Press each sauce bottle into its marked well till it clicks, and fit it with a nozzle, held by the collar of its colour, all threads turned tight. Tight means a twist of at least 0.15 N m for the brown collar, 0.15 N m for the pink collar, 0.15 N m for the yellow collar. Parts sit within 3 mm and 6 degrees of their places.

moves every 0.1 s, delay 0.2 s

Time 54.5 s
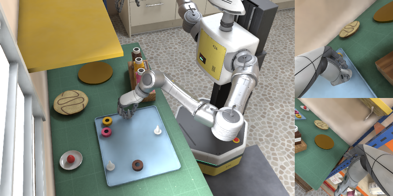C545 R474688615500600500410500456104t509490633i525612635m507613635r489613631e539672694 L477740463500600499599500515015t516467635i525434636m506439636r489443632e576705417

Li500505500
Li500505500
Lt500498500i500501500r500499500
Lt501493499i500502499m500501500
Lt501492499
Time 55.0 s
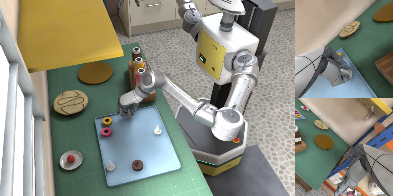C545 R474688615500600500410500456104t509490633i525612635m507613635r489613631e539672694 L477741463500600499599500515013t515468634i525440636m507438635r489445632e576705417

L501498500i499504499m500502500
L501493500t500495499r500501500
L502486500t500495499i499506498
L502476500
L501468502t500494498e497479503
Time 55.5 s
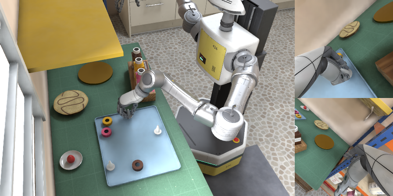C545 R474688615500600500410500456104t509490633i525612635m507613635r489613631e539672694 L477739463500600499599500515010t516465634i525439636m507439635r489444632e576703417

L501463513500502500500t500494498
L501461526500505500500t500494498
L501460539500508500500
L501460546500509500500
L502462551500510500500
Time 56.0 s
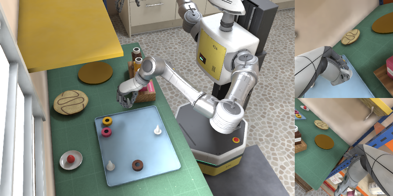C545 R474688615500600500410500456104t509490633i525612635m507613635r489613631e539672694 L478722470500600499599500511010t516466634i525440636m507439635r489445632e571692420

L503464553501511500500
L504467554501511500500t500493498
L505470556500510500500t500493498
L506473558500510500500t500493498e475478528
L508477559500510500500t500493498m500502499
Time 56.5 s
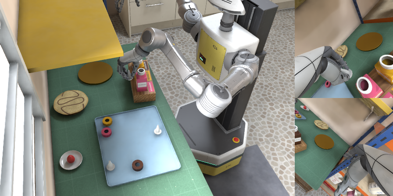C545 R474688615500600500410500456104t509490633i525612635m507613635r489613631e539672694 L479703498500600500600500492010t516466634i525440636m507439635r489445632e558681432

L510483558501510500500t500493498
L511489556501510500500
L511495552501511500500
L510500546501510500500
L509504535501508500500
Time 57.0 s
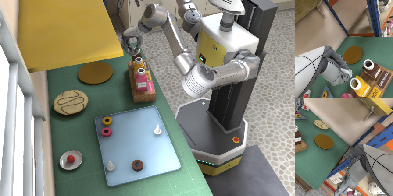C545 R474688615500600500410500456104t509490633i525612635m507613635r489613631e538672694 L483694528500600499597500474010t516466634i525440636m507439635r489445632e546673448

L507506524500505500500
L504504511
L502501503501501500500
hold
hold
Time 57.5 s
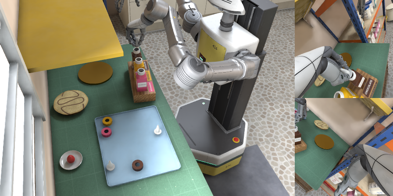C545 R474688615500600500410500456104t509490633i525612635m507613635r489613631e538672694 L487696542500600499593499464010t516466634i525440636m507439635r489445632e542673454

L501500500
L499501500
L498503499
L499504499
L501504499500500501500
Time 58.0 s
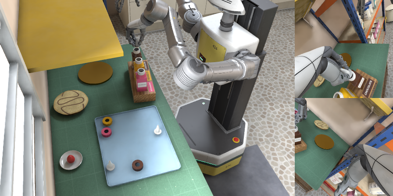C545 R474688615500600500410500456104t509490633i525612635m507613635r489613631e538672694 L486697542500600500593500464010t516466634i525440636m507439635r489445632e541674453

L501505500
L501505500
L502505499
L502505499
L501505499
